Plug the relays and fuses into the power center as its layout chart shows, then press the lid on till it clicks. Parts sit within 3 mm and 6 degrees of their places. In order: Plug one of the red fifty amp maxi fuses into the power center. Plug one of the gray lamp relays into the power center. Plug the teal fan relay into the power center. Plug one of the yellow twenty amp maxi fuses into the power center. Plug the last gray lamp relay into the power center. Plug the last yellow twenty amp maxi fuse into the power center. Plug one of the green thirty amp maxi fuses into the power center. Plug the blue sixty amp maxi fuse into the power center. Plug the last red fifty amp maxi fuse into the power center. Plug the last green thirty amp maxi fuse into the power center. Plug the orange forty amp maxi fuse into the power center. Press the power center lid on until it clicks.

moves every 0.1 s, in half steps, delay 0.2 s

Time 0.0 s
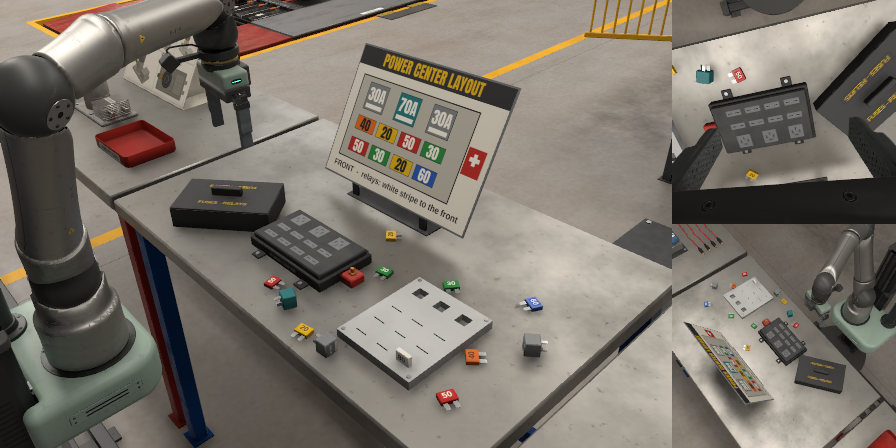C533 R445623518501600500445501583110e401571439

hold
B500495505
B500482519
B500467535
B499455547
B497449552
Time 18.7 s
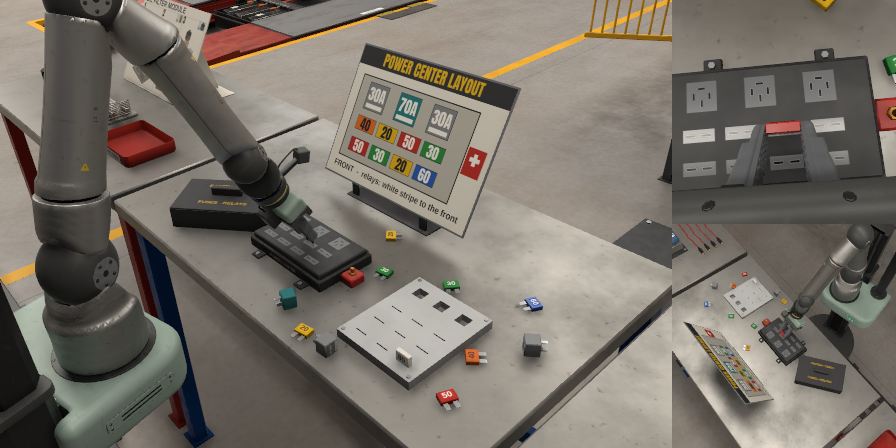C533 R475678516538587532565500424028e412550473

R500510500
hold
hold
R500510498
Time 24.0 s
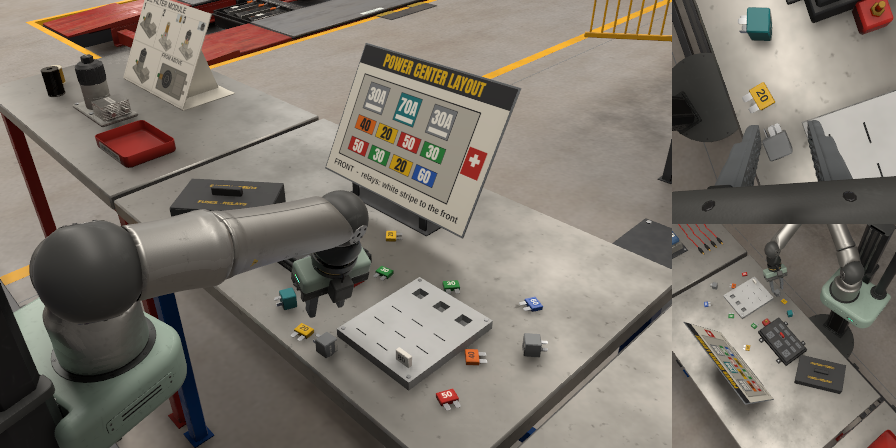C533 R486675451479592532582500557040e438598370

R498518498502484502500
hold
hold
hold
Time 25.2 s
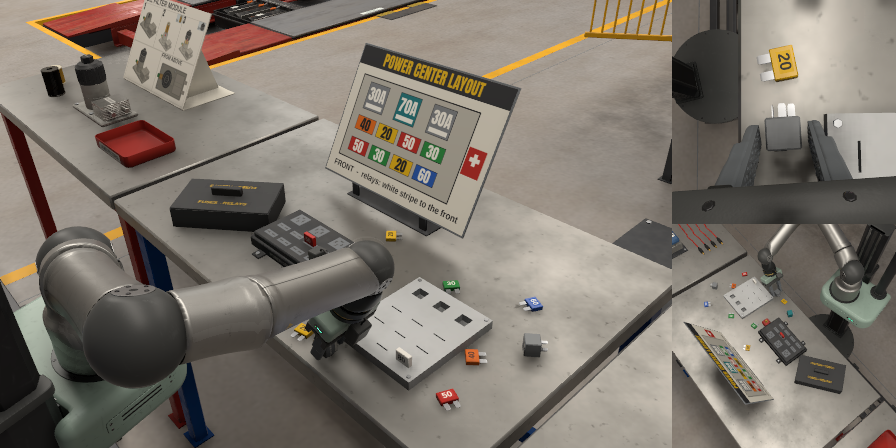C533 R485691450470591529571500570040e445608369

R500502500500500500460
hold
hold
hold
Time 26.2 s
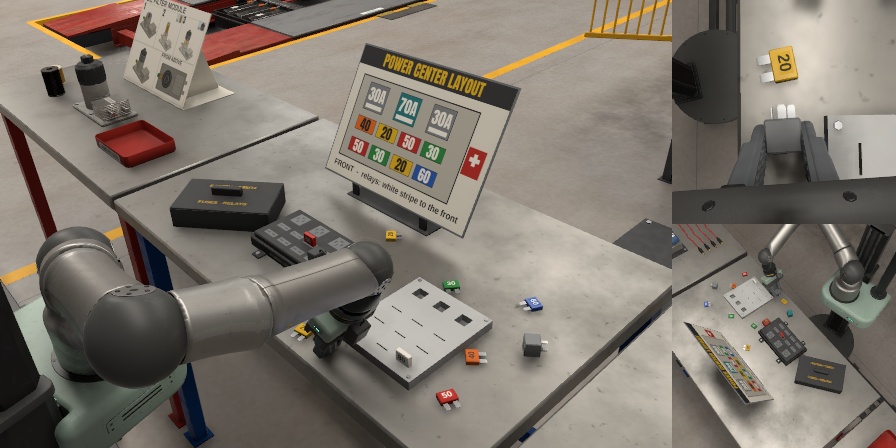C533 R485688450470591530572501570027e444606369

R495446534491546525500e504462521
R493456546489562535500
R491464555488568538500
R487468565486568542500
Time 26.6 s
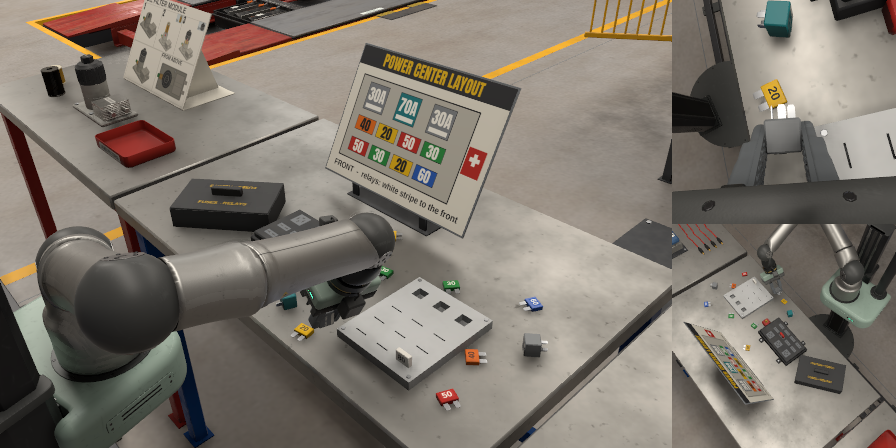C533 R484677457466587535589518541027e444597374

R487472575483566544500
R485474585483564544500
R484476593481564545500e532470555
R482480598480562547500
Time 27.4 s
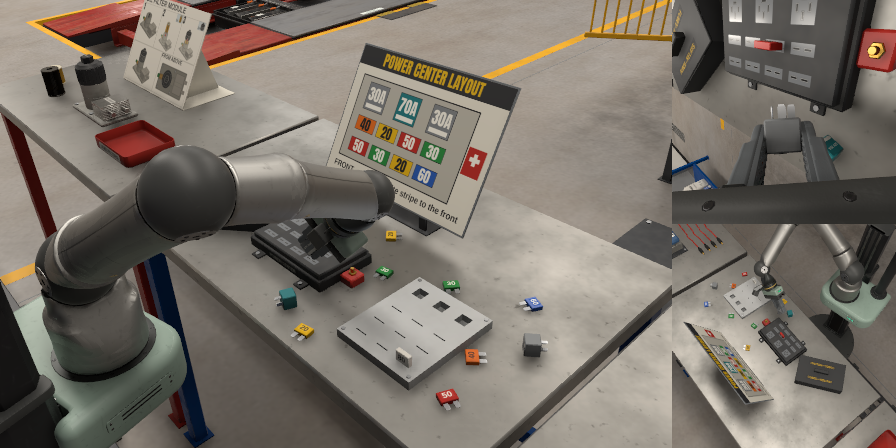C533 R477666496452571552547571447027e458582401

R482498600475552554500
R483502595473552554500
R485506587472550558500e535516560
R486510579472546560500e534524554
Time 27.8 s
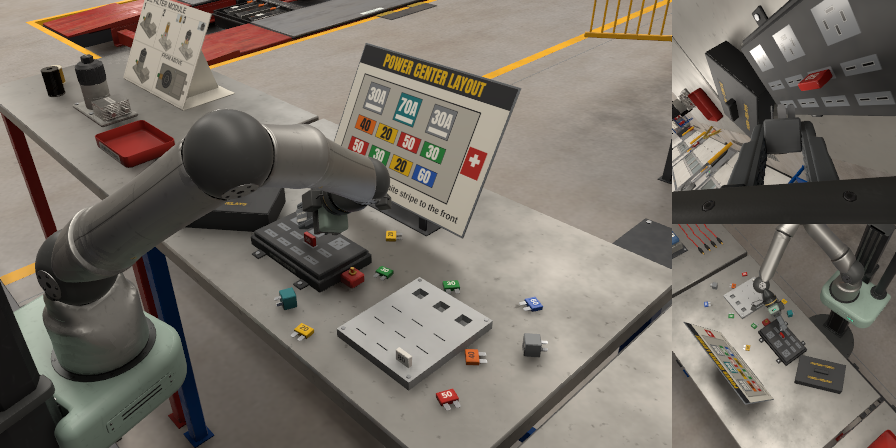C533 R473666516448562558497567426027e464581414

R489514567472544560500
R490518561469542561500
R492526551469540561500
R493532544471534555500
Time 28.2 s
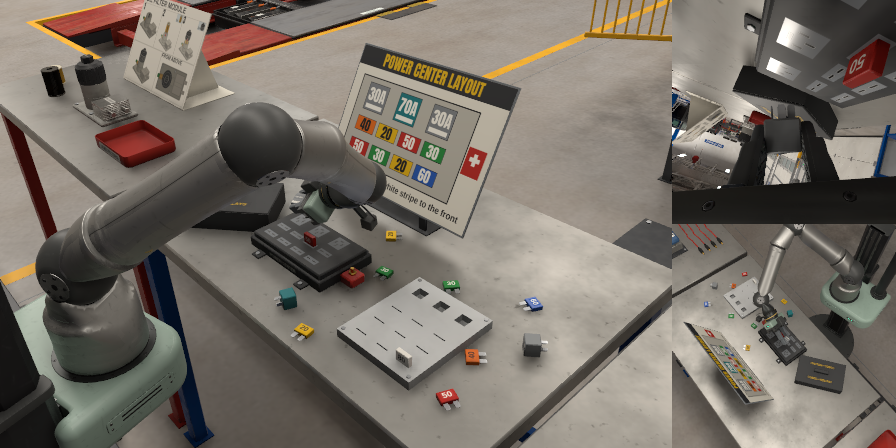C533 R470669535443549565440530425027e473586430

R495530525481520535500
R498524510493508513500
R500514502
R500508500
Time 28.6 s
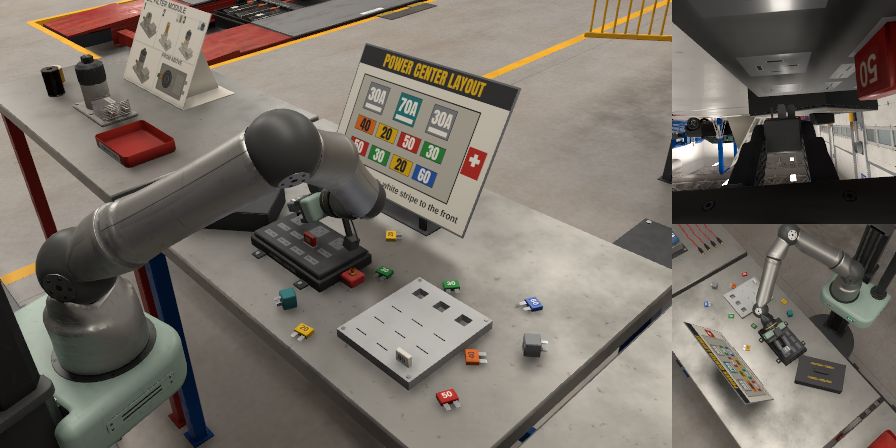C533 R469675541441543568425500434027e477591436

hold
hold
hold
R498500498
hold
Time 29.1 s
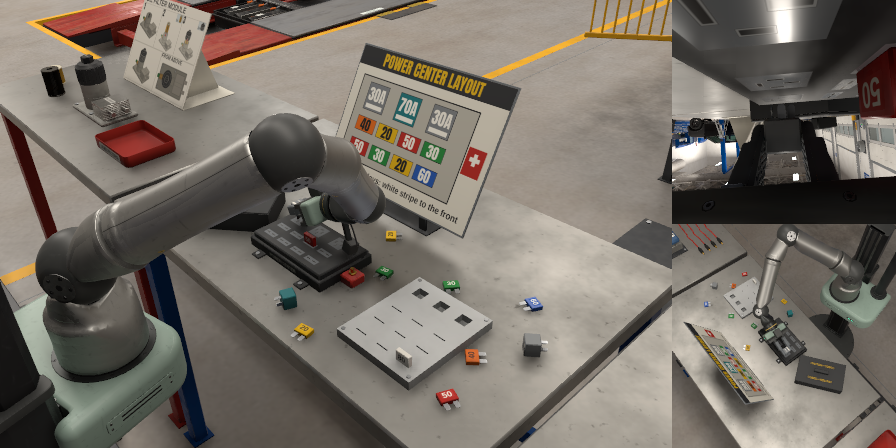C533 R469676541441543569424500435027e478593437

R498502500502500502500
R500506500
R500512500
R500514500
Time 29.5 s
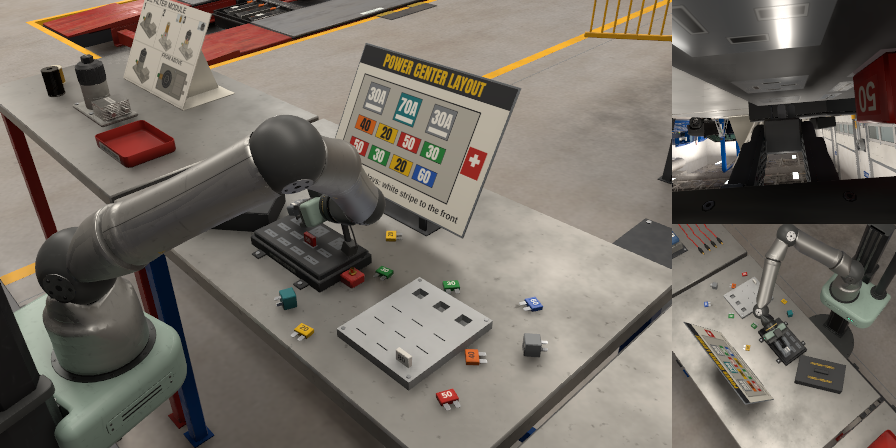C533 R469677541441541569424500435027e479594436

hold
R500504498
hold
hold
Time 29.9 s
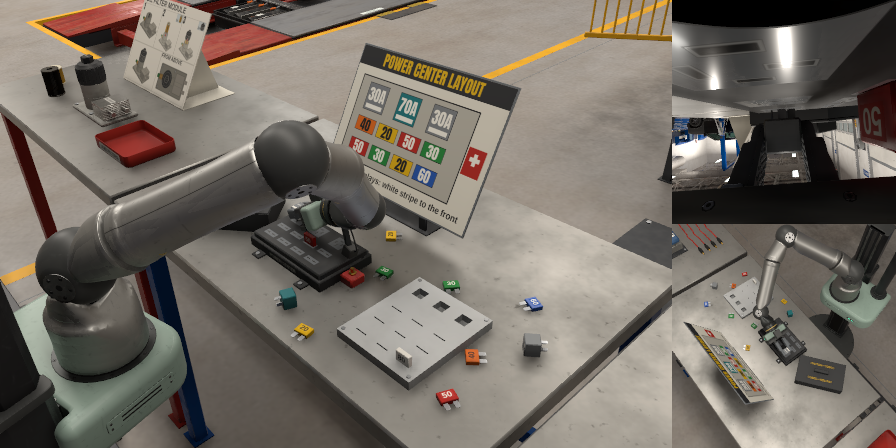C533 R469678541441541569424500435027e479595436

R500508498
R500512498
R500518498
R500522498e508514502
R500520498e506510501
Re502504502
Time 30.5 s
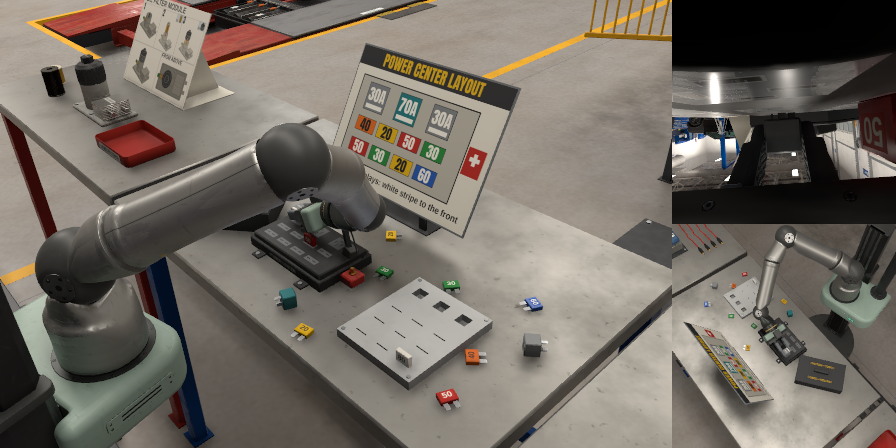C533 R469679541440540569424500435027e480596436

R500514498496500499500
hold
R500512498
R500504498
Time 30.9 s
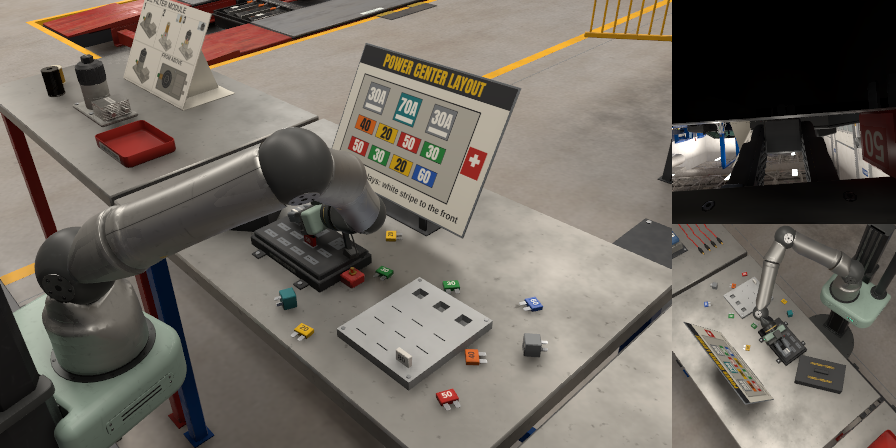C533 R469680541440540569424501435027e480598436

R500498498
R500496498
hold
hold
R500496498500500500510
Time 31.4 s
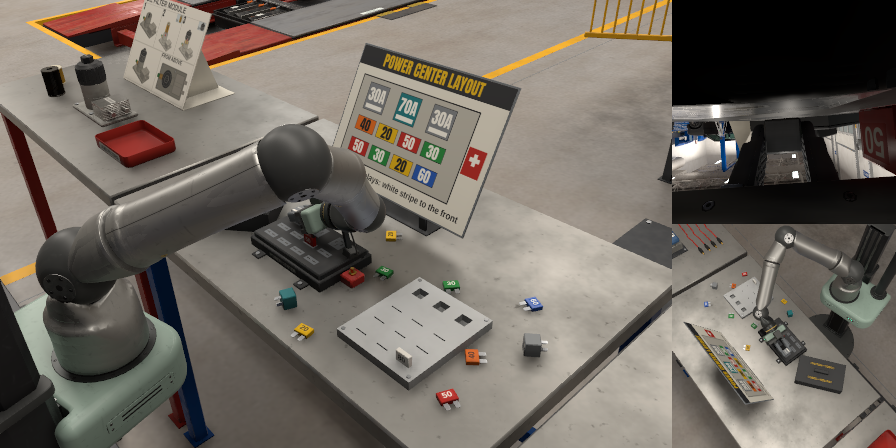C533 R469680541441542569424500435027e480596436

R500496498500500500506
hold
hold
hold
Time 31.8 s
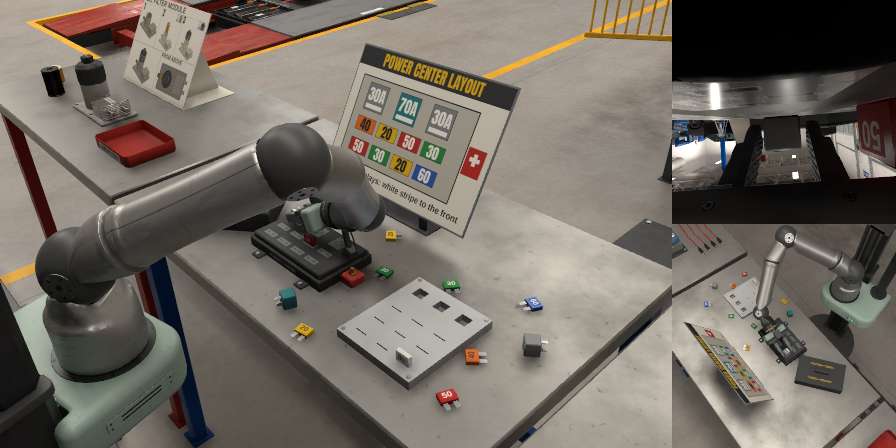C533 R469680541441542569424500435035e480596436

hold
R508474491
R514450480499496496500
R514444460495482483500
R514454442492468470500
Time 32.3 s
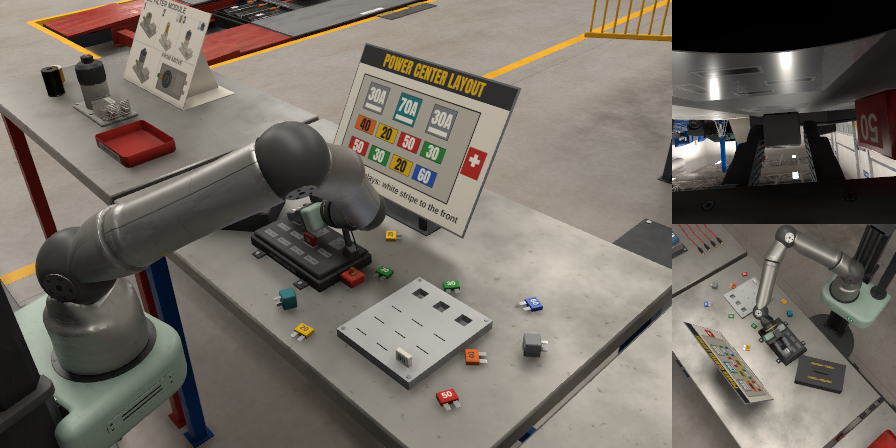C533 R470676539441542569424500434033e477591435

R509472414490454459500e451434500
R504492389488446457507e452442495
R500506378489444461500e457452491
R496516377488444467500e461462490
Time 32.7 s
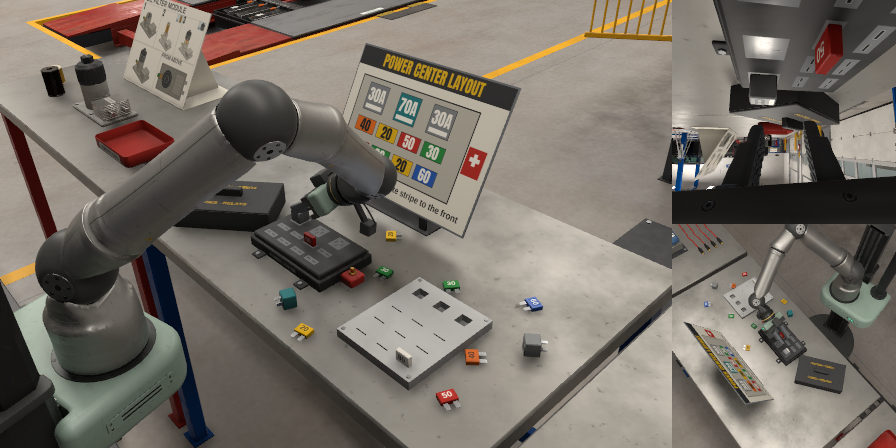C533 R472668527438558552442511419033e469579436

R496524377487444471500
R495530381487440475500
R492536396484432476500
R490538416482430480500
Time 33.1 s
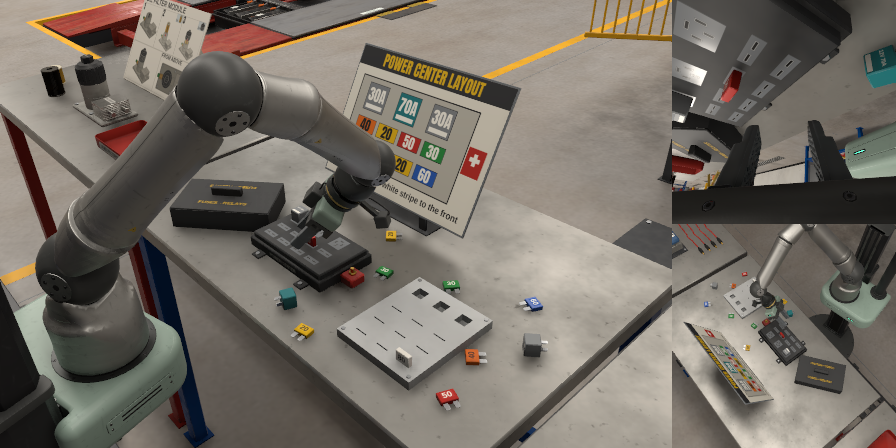C533 R472671500441578521483514402040e460570433

R492534449486448487500e502498521
R494528478491470492500e510506512
R497516493496486497500e506504509
Re501502504
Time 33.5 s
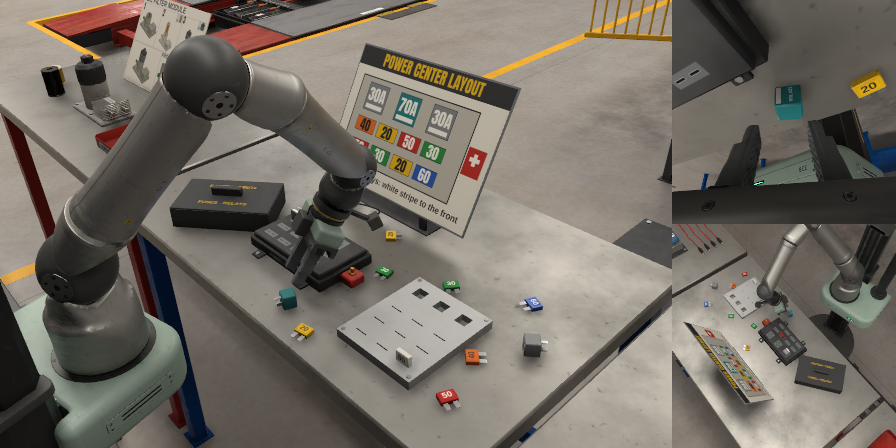C533 R470678482451586487530502405040e457567437

hold
hold
R492524498498502500500
R487544495498504498500
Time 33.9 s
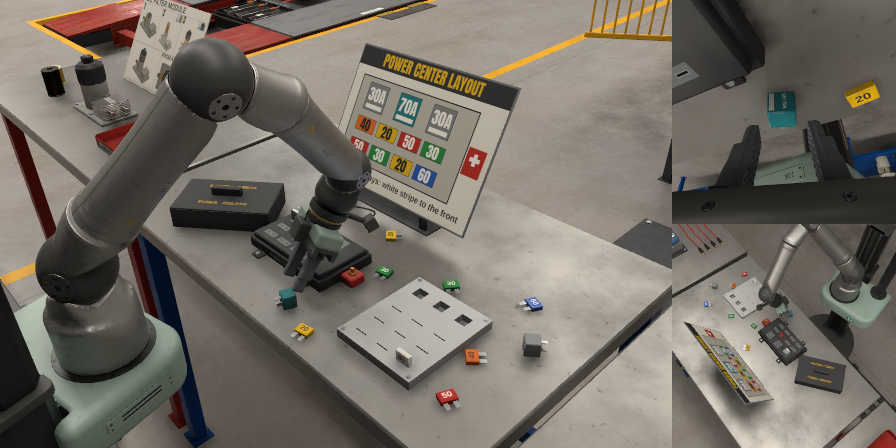C533 R470680481453586482535500407040e458568438

R489544496
R491536496
R494526499
R496516499
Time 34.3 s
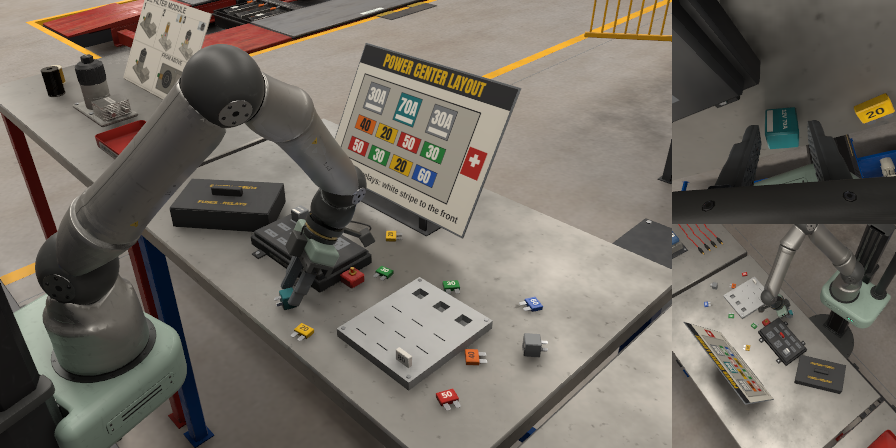C533 R467688480453587483534499406040e461571439

R498508500
hold
R500502500500500500460
hold
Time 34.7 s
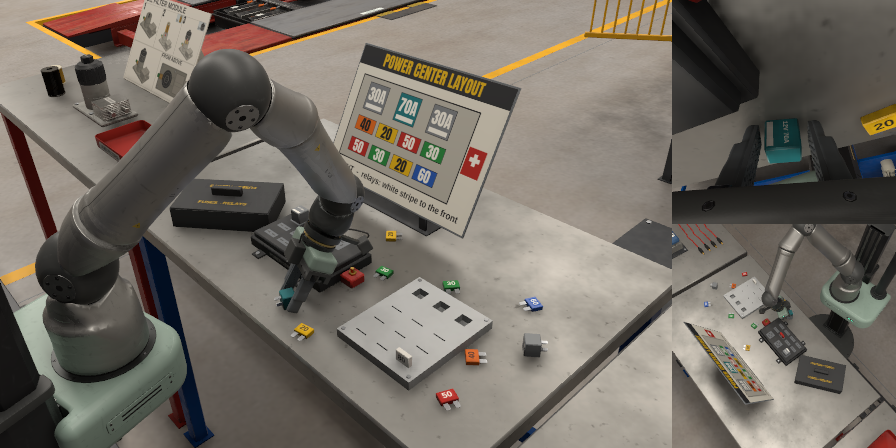C533 R467691480453587483534499406040e463572439

hold
hold
hold
hold
R500490498
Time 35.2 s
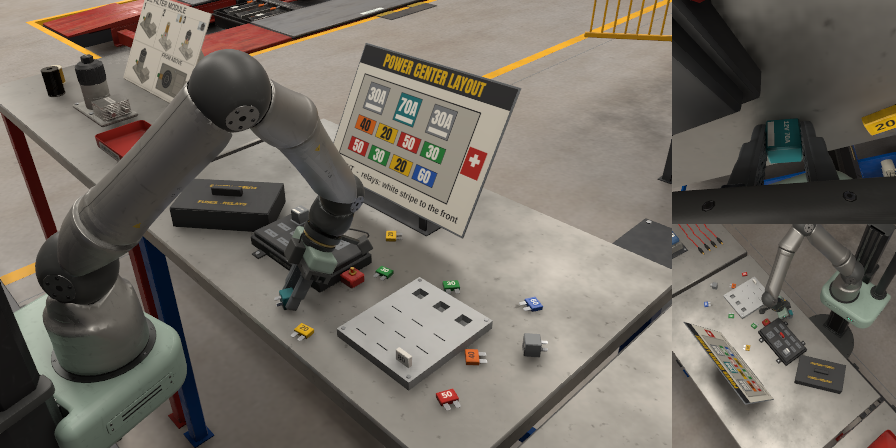C533 R467691480453587483534500406027e463572439

R500474500500498500500e490488490
R502454509511490504500e482484476
R505444515527480509500
R507450526544466513500
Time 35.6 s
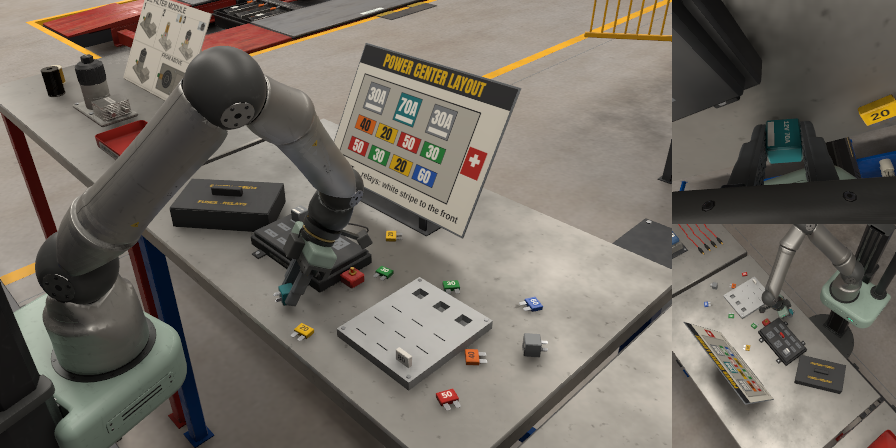C533 R467687481453587483536501407027e461571438

R509462536556456513500
R513470549563452512500
R513472560566452509500e535554438
R517476567569454503500
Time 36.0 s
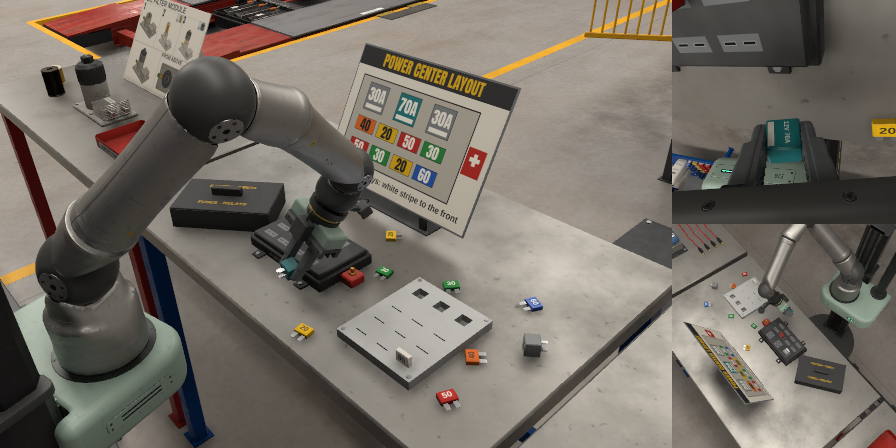C533 R469676489447585503561541432027e461573425

R518480571569456500500
R517484577569458493500
R519488579569460489500
R520492575570462485500e546598473
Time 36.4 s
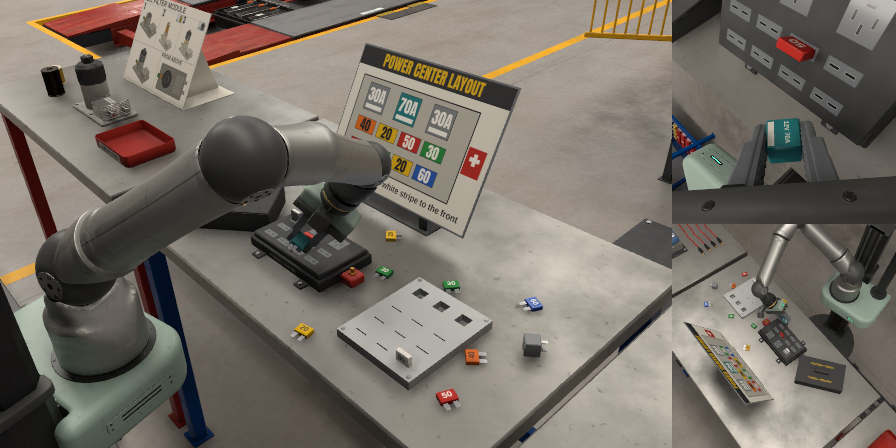C533 R473671505442577527577563486027e470589415

R518498571571464482500e542606474
R514502564570466475500e533606476
R513508556571468473500
R511516545569472469500
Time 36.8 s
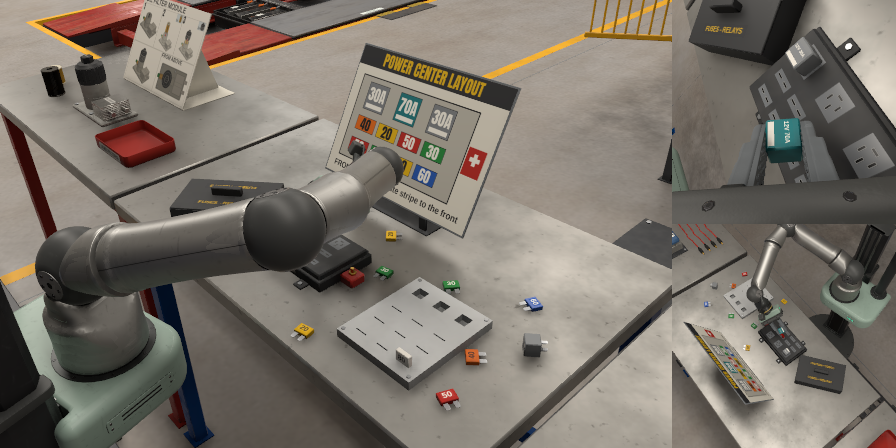C533 R476670519441566546581548534027e478605411

R509522535565476468500
R504522521543486478500
R500522510518494491500
R499516504
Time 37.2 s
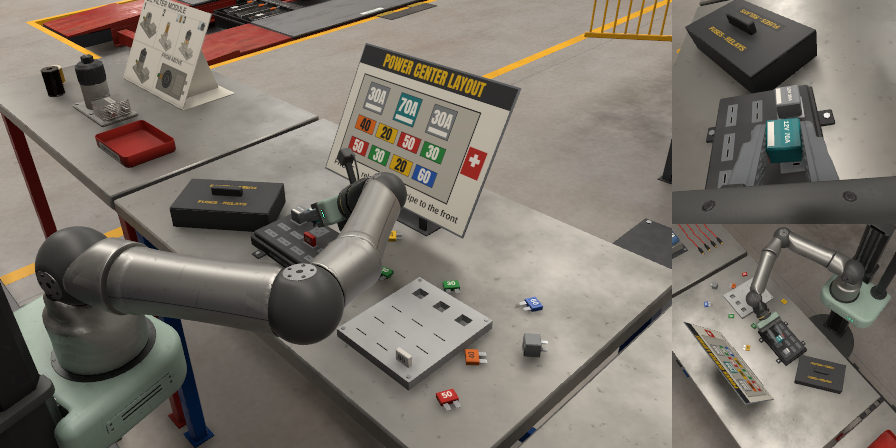C533 R479674529443551565576502565027e482634406

R500508500
hold
hold
hold
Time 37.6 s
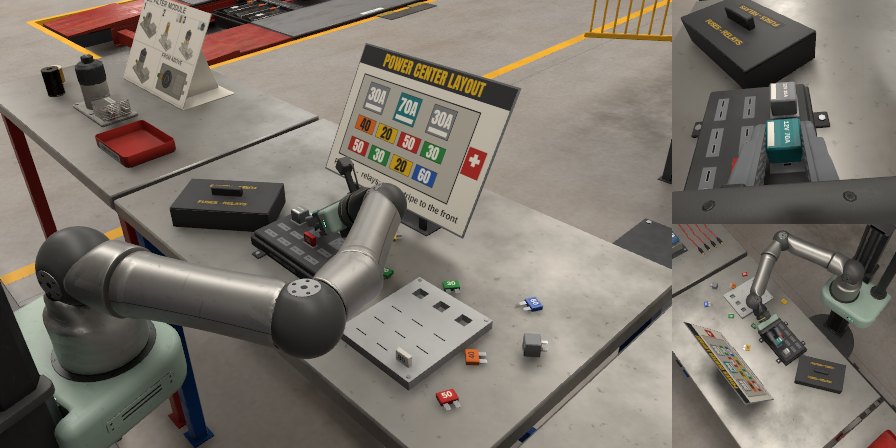C533 R479676529443550565576500565027e482636406

R500504500
R502508500502500500500
R502512500
R500514500
R500510500
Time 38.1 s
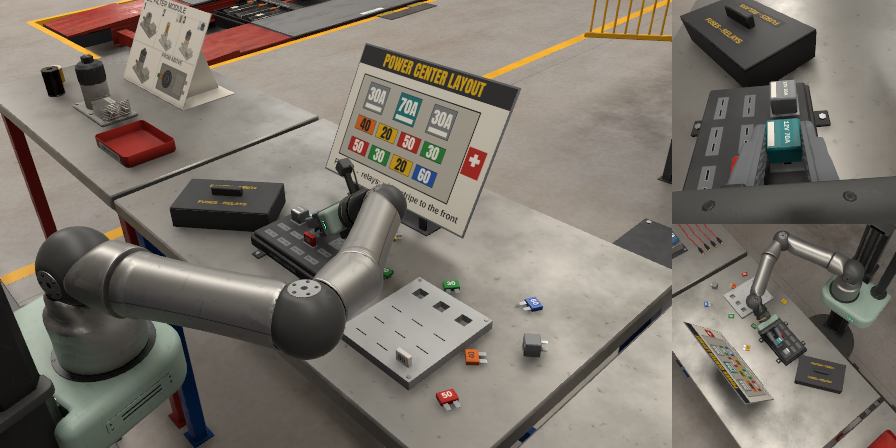C533 R479677529443550566576500565027e482637406

hold
hold
R500508500
R500514500
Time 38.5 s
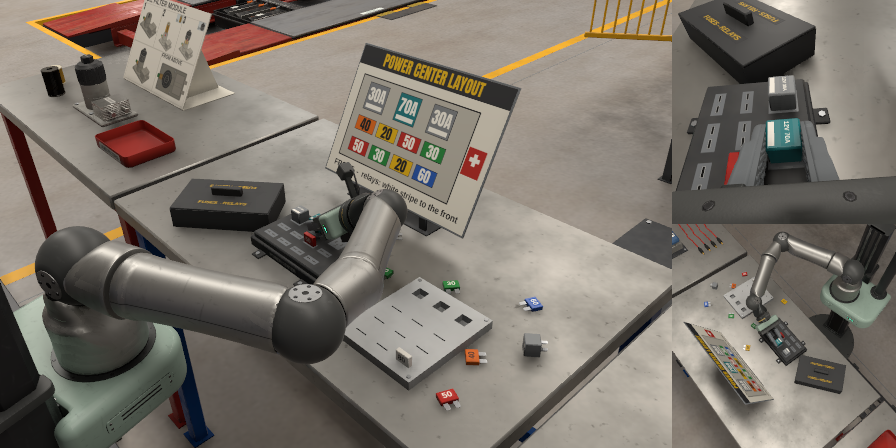C533 R479679529443549566576500565027e482638406

R500520500
R500524500
R500522500
hold
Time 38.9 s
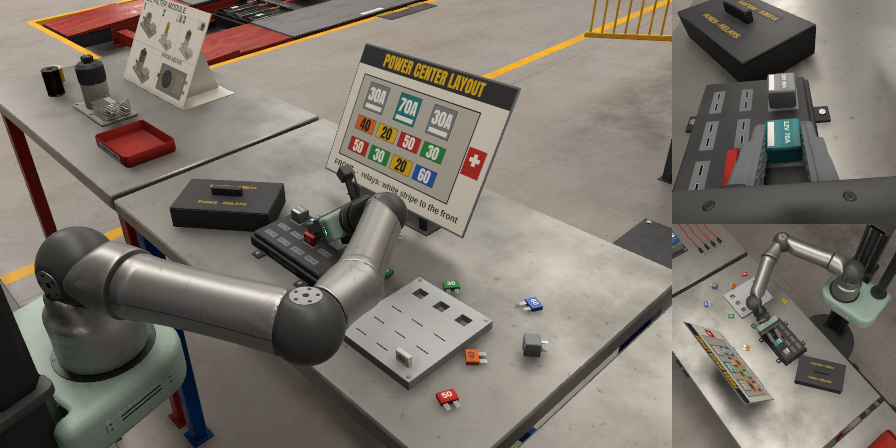C533 R479680529443549566576500565027e482639406

hold
R500506500
R500500500
R500498500
hold
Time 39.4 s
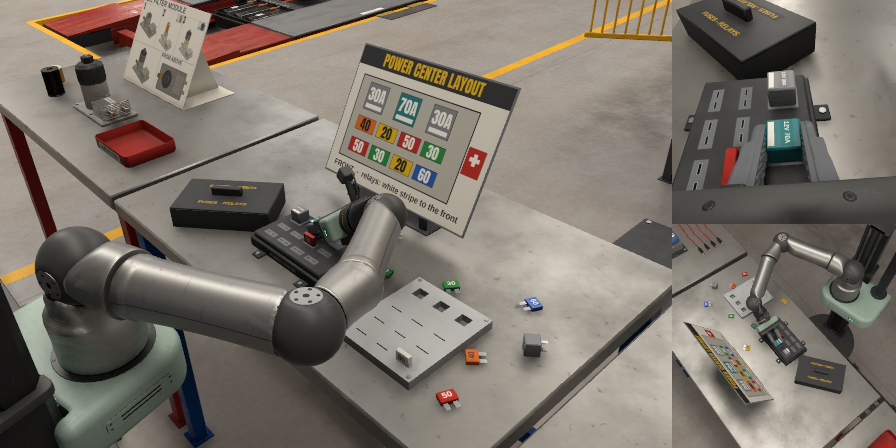C533 R479681529443549566576500565027e482639406

hold
R500496500500500500510
R500496500500500500506
hold
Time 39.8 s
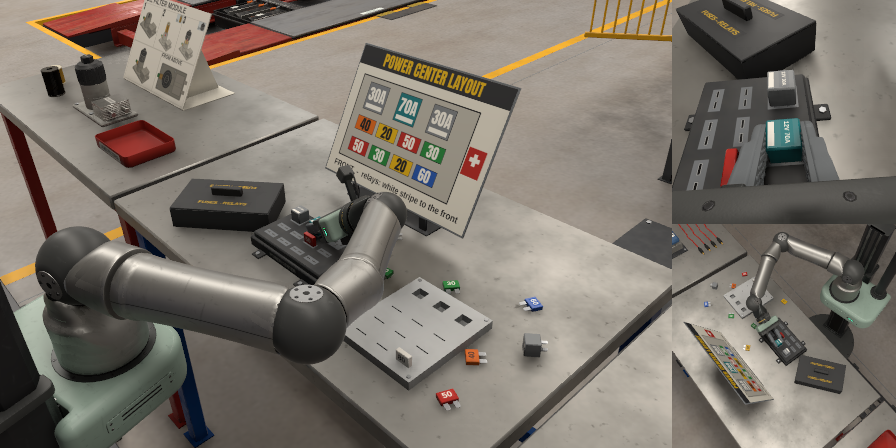C533 R479681529443550566576500565029e482638406

hold
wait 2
R508476491
R514450482496500501500e494474489
R514448472477500512500
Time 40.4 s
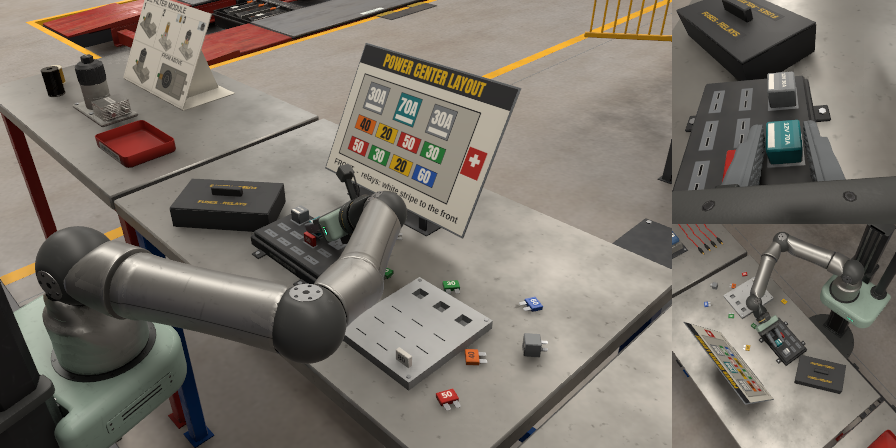C533 R480678529443550566576500565033e482637405

R511458465456500524500
R507472456439502529500
R502486447429504529508
R500496437424506526500e497422548
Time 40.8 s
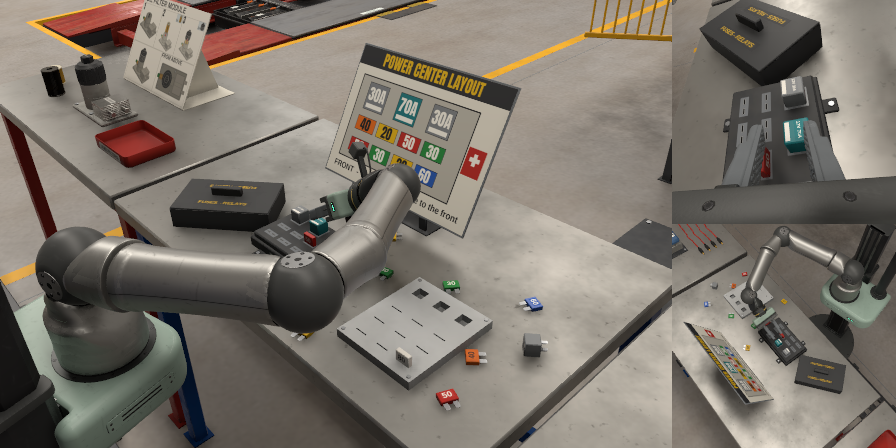C533 R482669522437557553575524562033e482627407

R499502424422508521500
R499506414421508517500
R498510410418508510500
R496514407418508502500
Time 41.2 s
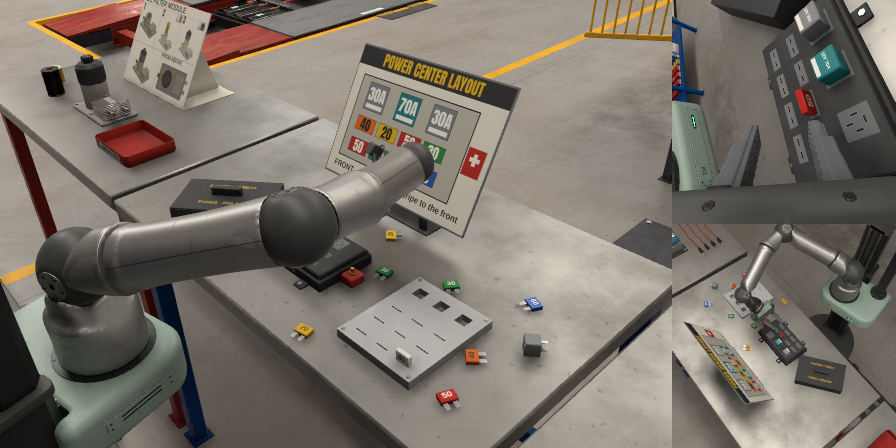C533 R482668504427566517568569525041e480605419

R494516405419508496500e487454536
R494520409420510492500
R495522413419508486500
R492522425420506480500
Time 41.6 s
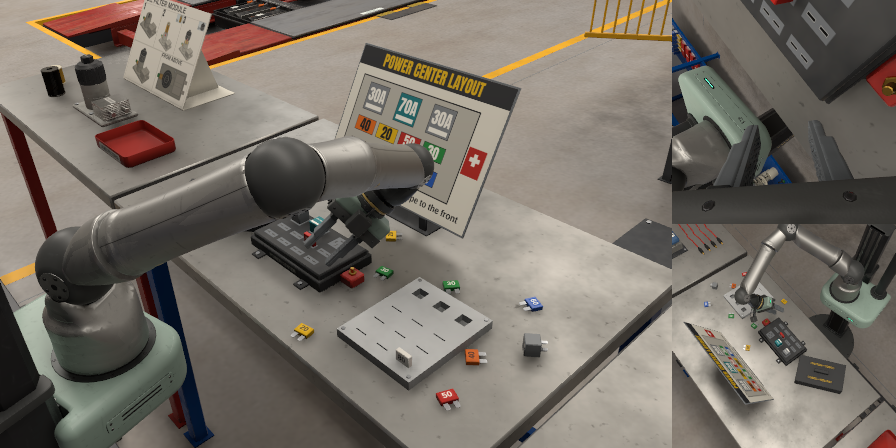C533 R481671486427567485569570482041e478596426

R492522435423506475500e493476558
R494524446425504467500e496486562
R494524456429502466500e499494565
R493522472449500471500e502500553
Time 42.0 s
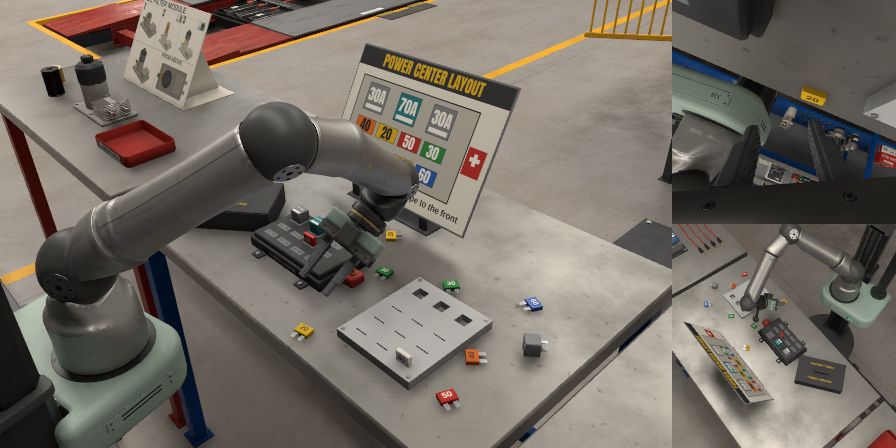C533 R479676471436559451575535444041e476589437

R493520482469498482500e502504533
R496512491485498491500
hold
hold
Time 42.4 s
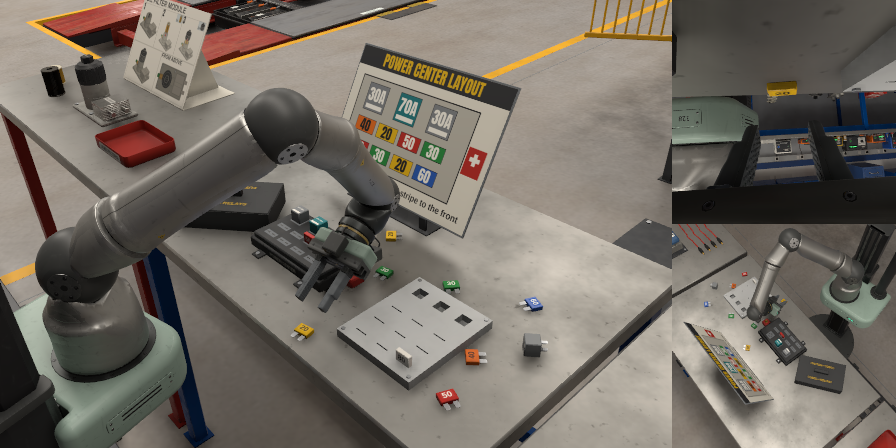C533 R478680465446550432578500438041e476589448

R492522490
R485540483
R487538481
R489530485
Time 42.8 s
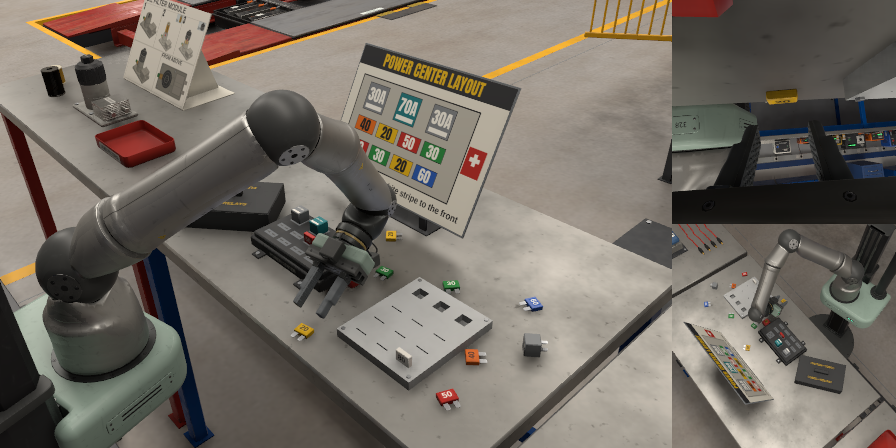C533 R477684463446550432578500438041e476589448

R492524490
R495516493
hold
hold
